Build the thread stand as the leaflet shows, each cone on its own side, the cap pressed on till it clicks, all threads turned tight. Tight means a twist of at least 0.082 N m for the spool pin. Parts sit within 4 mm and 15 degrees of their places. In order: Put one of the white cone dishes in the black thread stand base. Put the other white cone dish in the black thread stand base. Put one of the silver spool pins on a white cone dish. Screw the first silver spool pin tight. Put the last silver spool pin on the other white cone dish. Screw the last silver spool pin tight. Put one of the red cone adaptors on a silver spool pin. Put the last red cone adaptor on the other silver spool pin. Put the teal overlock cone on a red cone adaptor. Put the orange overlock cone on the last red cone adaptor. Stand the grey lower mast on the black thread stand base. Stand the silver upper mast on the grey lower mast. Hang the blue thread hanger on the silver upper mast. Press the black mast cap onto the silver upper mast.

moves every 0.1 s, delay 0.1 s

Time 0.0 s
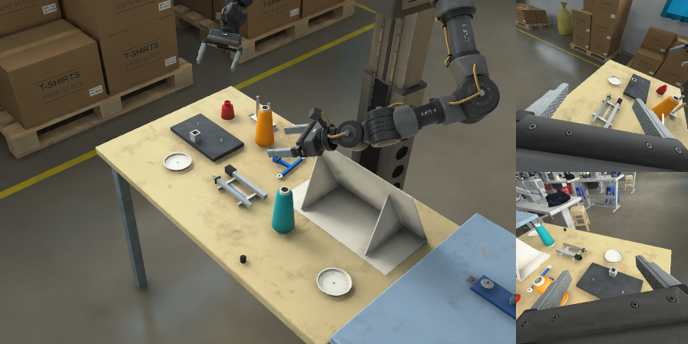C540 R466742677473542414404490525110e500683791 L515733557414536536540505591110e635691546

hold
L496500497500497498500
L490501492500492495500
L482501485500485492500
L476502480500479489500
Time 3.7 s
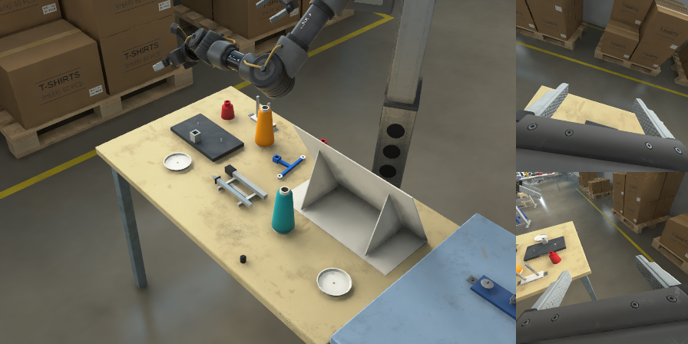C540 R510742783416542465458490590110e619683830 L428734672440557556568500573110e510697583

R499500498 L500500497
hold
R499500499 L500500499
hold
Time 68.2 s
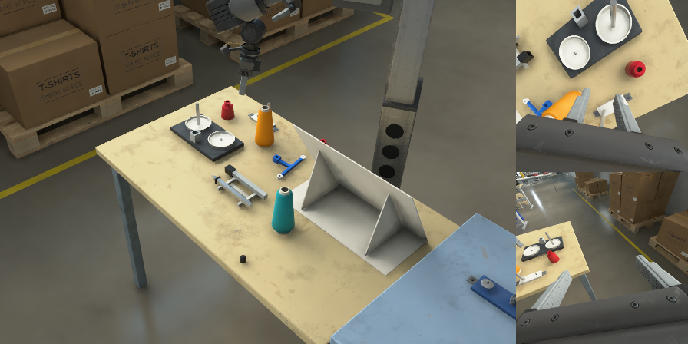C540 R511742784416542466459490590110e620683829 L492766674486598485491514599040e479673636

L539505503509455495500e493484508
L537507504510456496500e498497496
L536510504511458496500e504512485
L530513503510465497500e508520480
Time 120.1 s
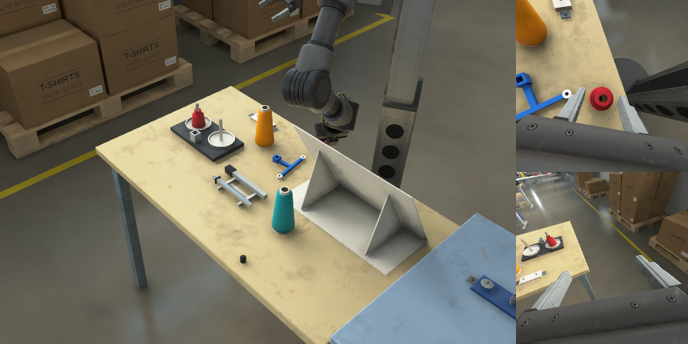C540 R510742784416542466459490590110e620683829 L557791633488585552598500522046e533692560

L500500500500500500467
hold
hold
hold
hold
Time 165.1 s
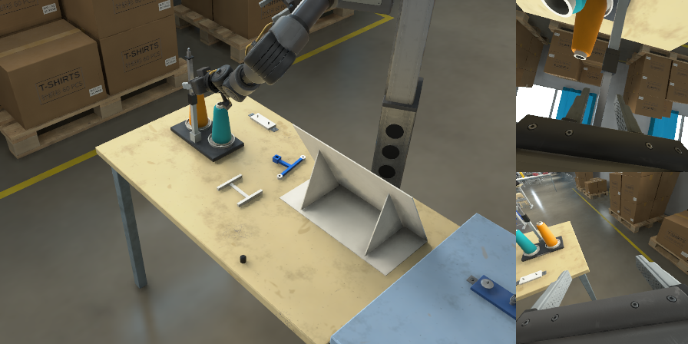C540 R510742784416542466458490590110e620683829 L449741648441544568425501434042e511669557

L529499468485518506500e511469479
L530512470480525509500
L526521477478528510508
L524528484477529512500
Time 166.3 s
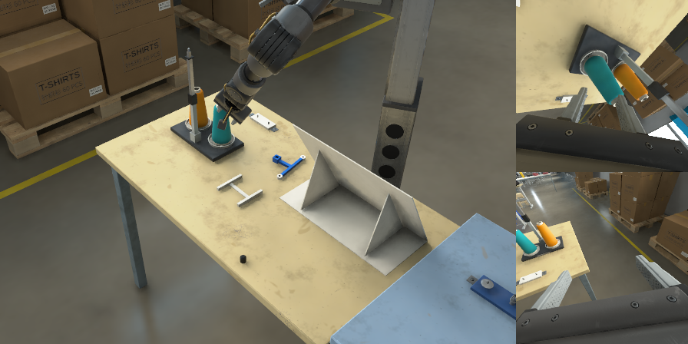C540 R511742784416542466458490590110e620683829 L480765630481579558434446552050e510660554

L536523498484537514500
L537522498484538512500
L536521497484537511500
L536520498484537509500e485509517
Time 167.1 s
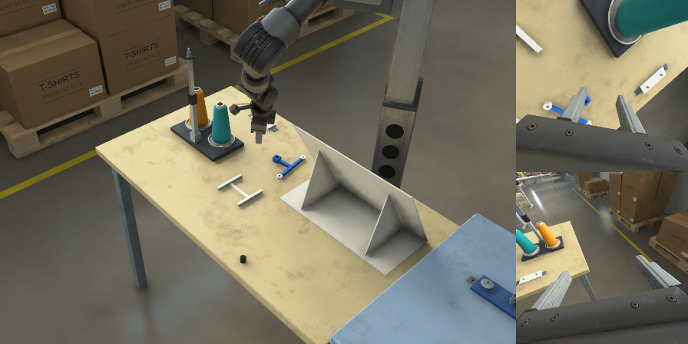C540 R510742784416542466459490590110e620683829 L508781628501596527527474593050e500669567

L529519493482529504500
L522520493485523504500e493526529
L515519494488516503500e499525523
L508513497493509502500
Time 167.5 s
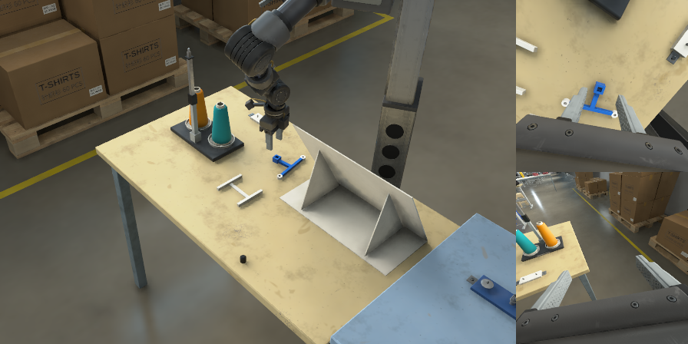C540 R510742784416542466459490590110e620683829 L517787626501600506557494582050e496675576

hold
hold
hold
L500508500
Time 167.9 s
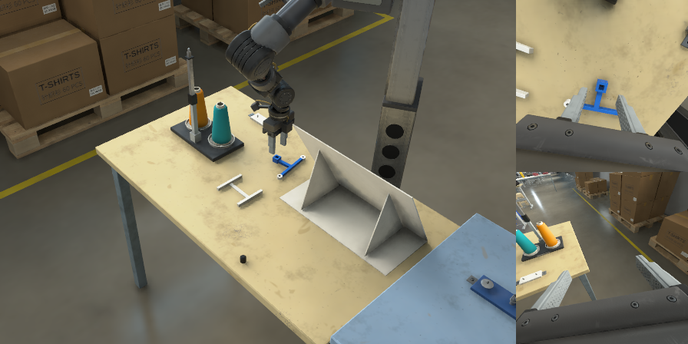C540 R511742784416542466458490590110e620683829 L519791625500600500564500577050e497680579

L500516500
L500523500
L500523500
L500522500
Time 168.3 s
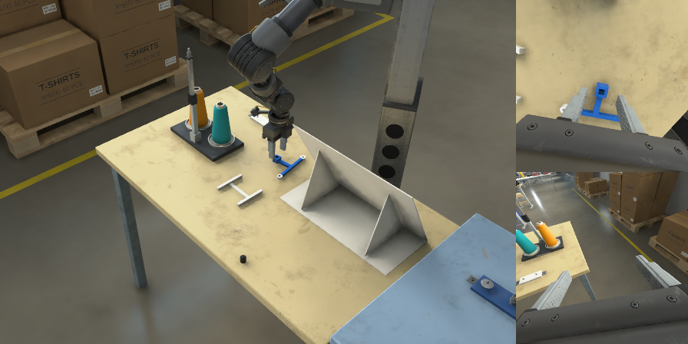C540 R511742784416542466459490590110e620683829 L519798625500600500563500577050e498684582

L500518500
L500511500500500500500
hold
hold
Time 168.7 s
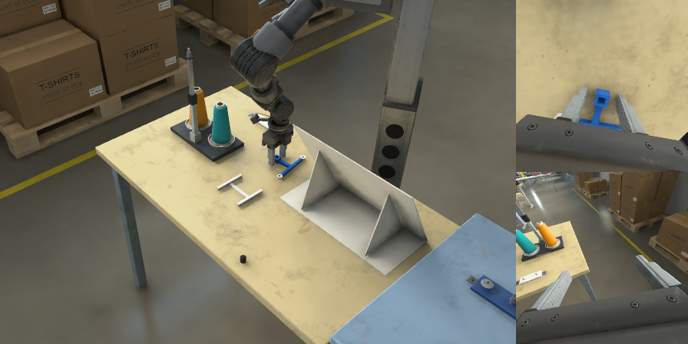C540 R511742784416542466459490590110e620683829 L519803625500600500563500577050e499687584

L500500500500500500462
hold
hold
hold
hold
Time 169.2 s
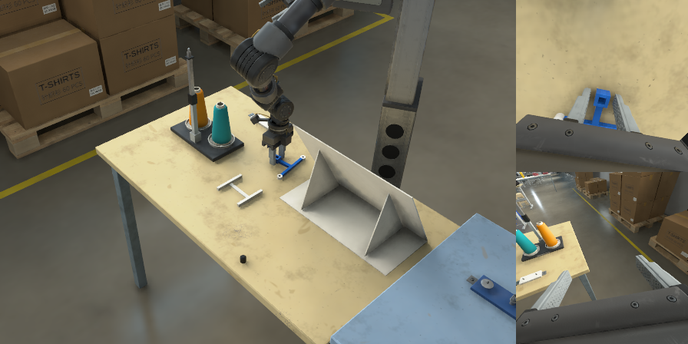C540 R511742784416542466459490590110e620683829 L519803625500600500563500577025e499687584

hold
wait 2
L499488500
L498475500
L494460499
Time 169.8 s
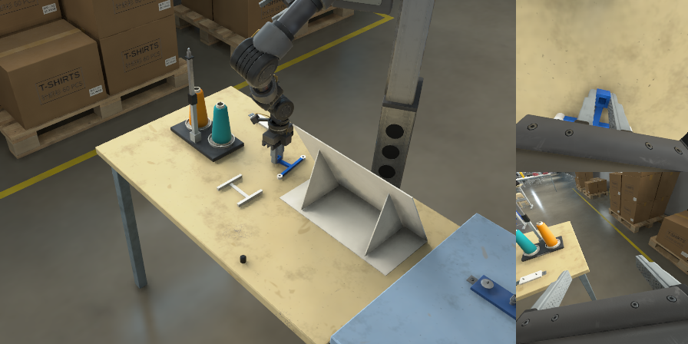C540 R510742784416542466459490590110e620683829 L519801625500600500563500577021e499684582

L492452499e487469486
L487445499500499500500e485463487
L484444500
L481444503500497499500
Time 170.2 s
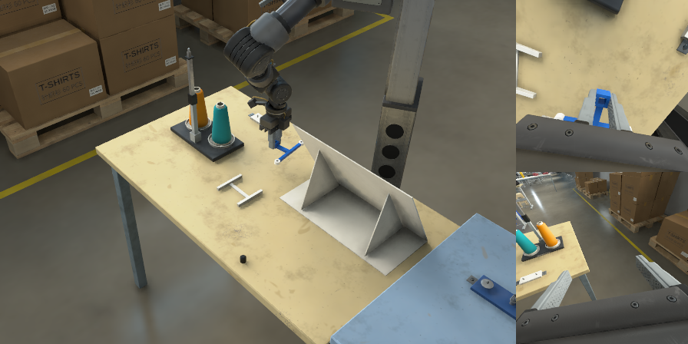C540 R511742784416542466459490590110e620683829 L515782625499600501563500578021e494671576

L479445506500496499500
L478445509500493499500
L477447511501491499500
L476448514501488499500e484462504
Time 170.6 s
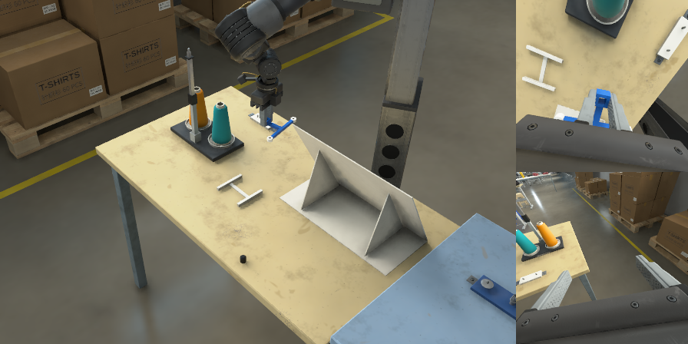C540 R511742784416542466459490590110e620683829 L507760627500600502558499582021e489658575

L474449517502484498500e485461507
L473450519503480498500
L472452520503477498500
L469453521504472499500
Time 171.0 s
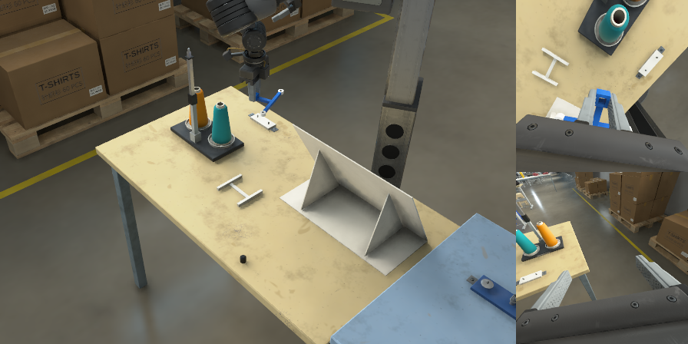C540 R510742784416542466459490590110e620683829 L497741634501600506538494592021e485644576

L466454521504469499500
L464457520504466500500
L461459519504464500500
L457462518503463500500e494472512
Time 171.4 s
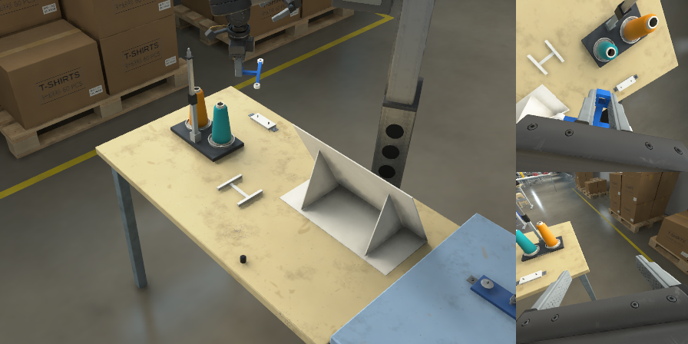C540 R511742784416542466459490590110e620683829 L484723642498599511496489599021e483633578

L454464515501464500500
L452468512498466499500e489470525
L451473509496469498500e489469530
L450479506493474496500e487468539
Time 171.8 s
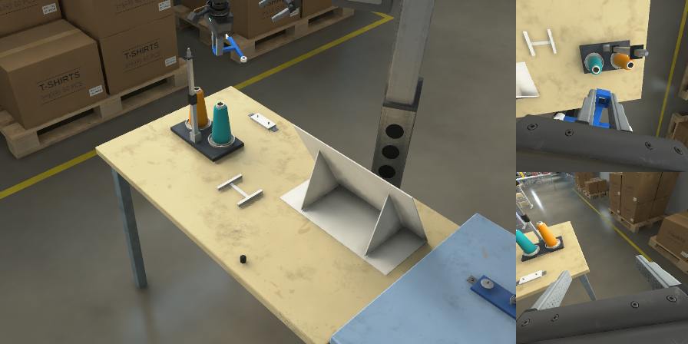C540 R511742784416542466459490590110e620683829 L466710647494599509451489587021e479621586

L453487503493479495500e488477539
L466499501494486495500
L481510499497492497500
L493511498
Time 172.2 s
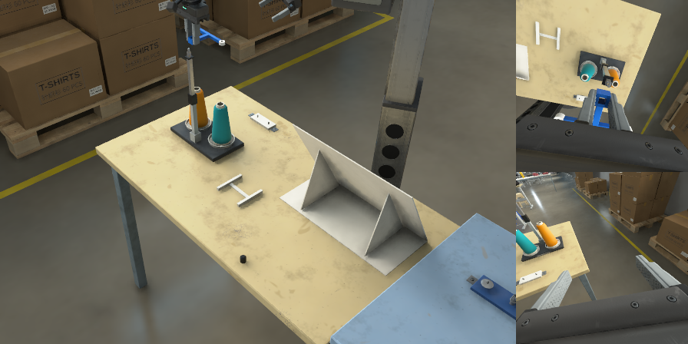C540 R510742784416542466459490590110e620683829 L451706649499600501431499572021e476615596

hold
hold
hold
hold
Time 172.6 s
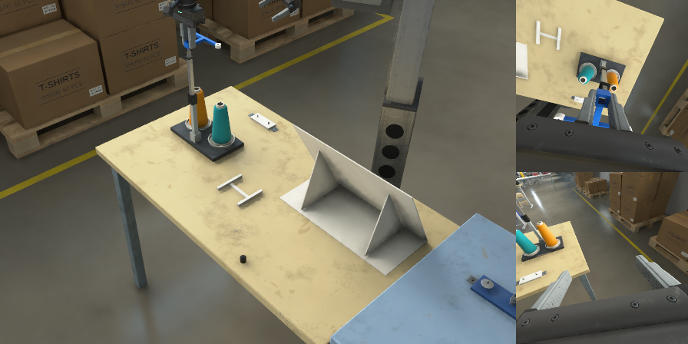C540 R511742783416542466458490590110e620683829 L449709648500600500429500571021e475617598

hold
L498501502499502500500
L497503503499503500500
L497505503499503500500
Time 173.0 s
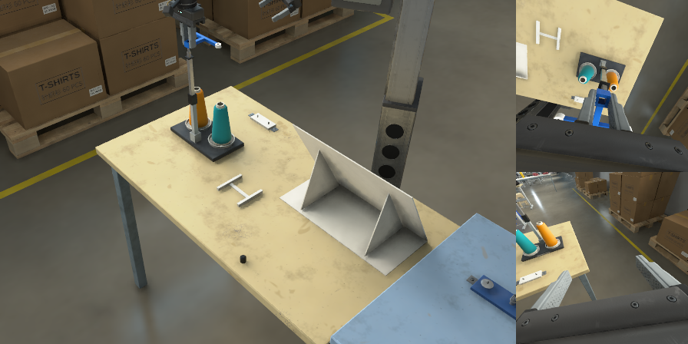C540 R510742784416542466459490590110e620683829 L449709649500600499430500572021e475617600

L499507502
L500509501
L500511499
L500512499
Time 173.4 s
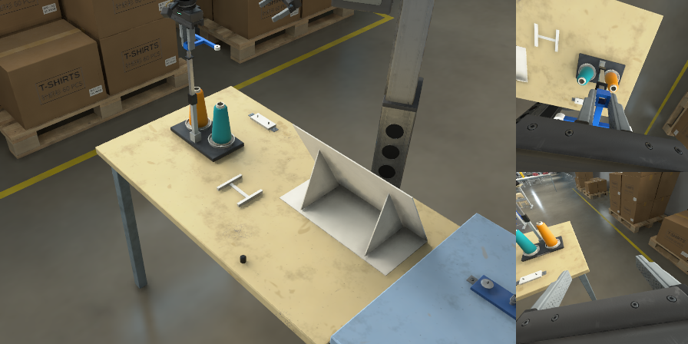C540 R510742784416542466459490590110e620683829 L448712649500600499432501573021e474619601

L500511499
L500511500
L500511500
hold
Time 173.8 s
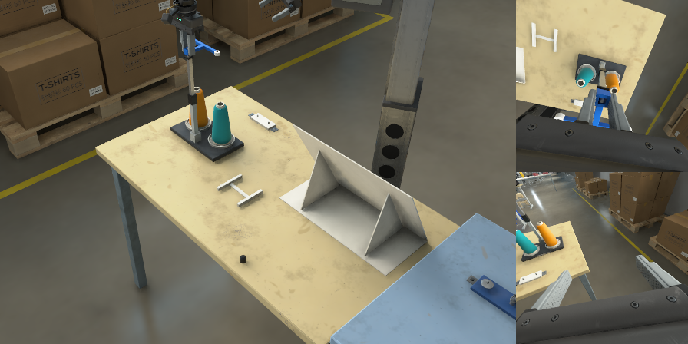C540 R510742784416542466459490590110e620683829 L448716649500600499432501573021e474622601

L500503500500500500524
hold
hold
hold
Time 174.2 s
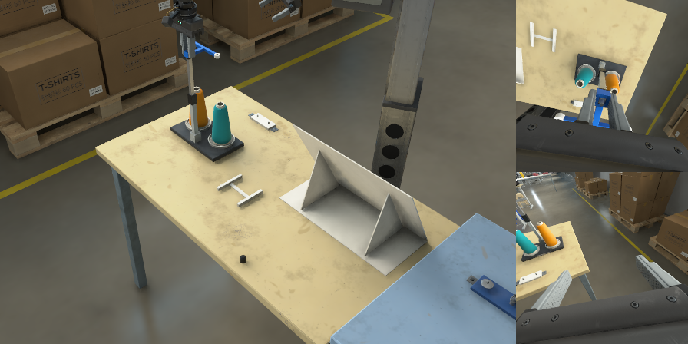C540 R511742784416542466459490590110e620683829 L448718649500600499432501573029e473623601

hold
hold
hold
hold
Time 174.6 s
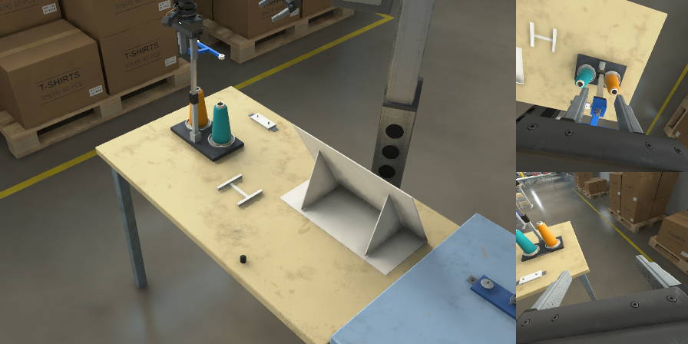C540 R510742784416542466459490590110e620683829 L448718649500600499432501573045e473623601

L498491496
L495486491
L491499477
L491521464
